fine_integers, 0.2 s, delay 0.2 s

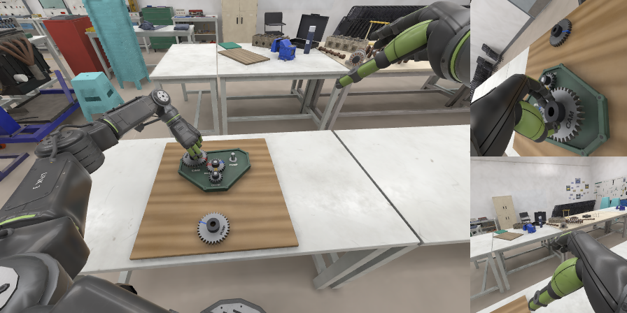R 478 -67 480, 57 58 -58, 82 -41 39, 96, tips 15 -12 123, 21 106 124, 4 106 125, -13 107 122, -28 104 102. L 533 342 97, 25 -15 -96, 52 86 0, 30, tips 14 -22 124, 23 -68 125, 5 -66 125, -10 -43 56, -22 -42 51. Base. Camera 103 29 565, 68 23 -69, 32 -95 0
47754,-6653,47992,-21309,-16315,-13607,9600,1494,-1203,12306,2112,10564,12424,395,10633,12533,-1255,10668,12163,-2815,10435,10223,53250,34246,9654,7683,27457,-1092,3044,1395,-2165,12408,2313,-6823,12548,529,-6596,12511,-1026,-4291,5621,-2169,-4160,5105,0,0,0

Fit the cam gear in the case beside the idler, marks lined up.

47714,-6672,48011,-21307,-16319,-13608,9600,1492,-1200,12307,2113,10562,12425,393,10631,12533,-1256,10666,12164,-2816,10434,10224,53199,34233,8803,7693,27443,-1077,1564,1591,-5738,11044,2087,-4848,11853,558,-4963,11794,-1063,-4246,5566,-2126,-4158,5106,-7,-10,1
